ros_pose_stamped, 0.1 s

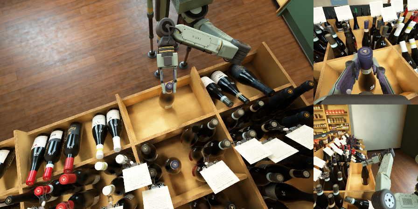R 610 -306 1158, 88 -24 -42, -28 -96 -4, 29. Camera 807 -438 1908, -20 8 -98, 35 94 0
pose: {position: {x: 0.6096, y: -0.3060, z: 1.1578}, orientation: {x: 0.832, y: -0.132, z: 0.536, w: 0.061}}
gripper: {position: 0.0292}

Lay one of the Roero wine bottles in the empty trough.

pose: {position: {x: 0.5932, y: -0.3035, z: 1.1260}, orientation: {x: 0.833, y: -0.126, z: 0.536, w: 0.055}}
gripper: {position: 0.0000}
